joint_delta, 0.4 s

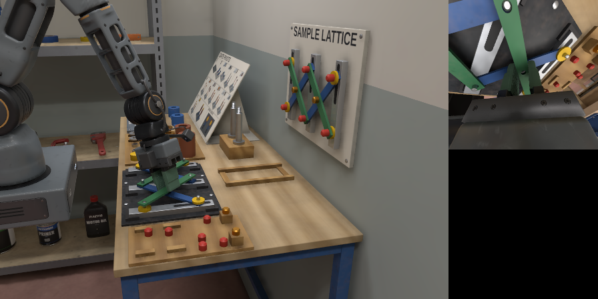R joints 8 21 137 -52 15 0, 403 -85 45, 20 -23 -95, 64 -70 31, 20. Torso joints 476. Base. Camera 298 -921 440, 26 90 -34, 96 -28 0

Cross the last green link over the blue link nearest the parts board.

R534518454845544132480 B500500500
